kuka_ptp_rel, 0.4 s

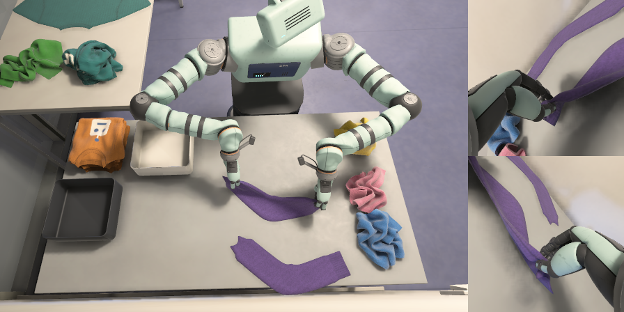R joints 96 71 -74 126 82 -91 110, 546 -154 825, 0 0 -100, 100 0 0, 0, tips 13 35 103, 18 47 105, 4 47 105. L joints 101 59 -78 105 79 -85 102, 630 126 824, 3 -1 -100, -100 0 -3, 1, tips 13 -36 103, 18 -49 104, 3 -51 105. Torso joints 105. Base. Camera 902 -141 1797, -42 -1 -91, 3 100 -3

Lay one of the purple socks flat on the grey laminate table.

R: PTP_REL {A1 0.43, A2 -0.69, A3 -0.19, A4 -0.20, A5 0.34, A6 -0.75, A7 0.55}
L: PTP_REL {A1 -0.34, A2 0.58, A3 0.14, A4 0.21, A5 -0.20, A6 0.57, A7 -0.40}
L: GRIP(0.0)
SET_base({forward 0.2, left 7.3, turn_left 0.03})
